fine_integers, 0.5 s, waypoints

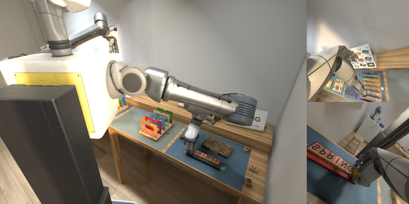R 259 -490 37, -1 2 -100, -85 53 2, 20, tips 15 31 134, 27 72 136, 6 62 133, -11 46 60. L 689 56 523, 0 0 -100, -100 0 0, 104, tips 9 10 133, 25 -112 135, 6 -113 135, -11 -113 131. Base. Camera -435 -365 701, 88 11 -45, 11 -99 -3
25877,-48969,3655,-15247,27445,316,2022,1531,3054,13366,2702,7160,13594,595,6235,13290,-1078,4619,6012,68861,5632,52316,22218,-22208,-44,10370,877,990,13309,2491,-11247,13484,647,-11255,13532,-1139,-11329,13127,0,0,0

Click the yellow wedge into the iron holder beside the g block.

25717,-48885,2700,-15303,27435,363,531,1845,6249,12098,2306,5279,12993,568,5532,12931,-1077,4639,6041,68842,5632,52299,22219,-22209,-57,10370,877,991,13309,2491,-11247,13484,647,-11255,13532,-1138,-11329,13127,-7,2,3
